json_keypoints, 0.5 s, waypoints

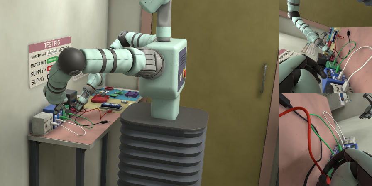R 466 -151 36, 42 0 -91, 0 100 0, 0, tips 16 30 90, 16 45 91, 6 37 58. L 429 155 133, 42 -30 -86, 8 95 -30, 8, tips 15 -25 91, 15 -54 92, 6 -36 62. Base. Camera -278 1605 651, 22 -94 -25, -97 -24 6
{"right": {"points": [415.9, -150.8, 145.0, 466.4, -161.2, 36.2, 466.5, -141.2, 36.2], "thumb": [15.9, 29.9, 89.9], "index": [16.2, 44.9, 91.5], "middle": [5.7, 36.8, 57.5]}, "left": {"points": [378.8, 191.0, 235.6, 430.3, 168.1, 128.8, 428.1, 141.7, 137.0], "thumb": [15.0, -24.7, 90.8], "index": [14.6, -54.0, 91.9], "middle": [5.6, -36.3, 62.4]}, "base": [0.0, 0.0, 0.000]}

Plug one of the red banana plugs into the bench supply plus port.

{"right": {"points": [426.7, -151.4, 143.3, 477.5, -162.1, 34.6, 477.7, -142.1, 34.6], "thumb": [14.8, 31.0, 89.9], "index": [16.1, 43.9, 91.5], "middle": [4.7, 36.7, 60.9]}, "left": {"points": [380.2, 190.8, 235.2, 431.6, 167.9, 128.3, 429.4, 141.4, 136.5], "thumb": [15.5, -24.4, 90.8], "index": [14.4, -53.7, 91.8], "middle": [5.6, -36.6, 62.0]}, "base": [0.2, 0.2, 0.000]}
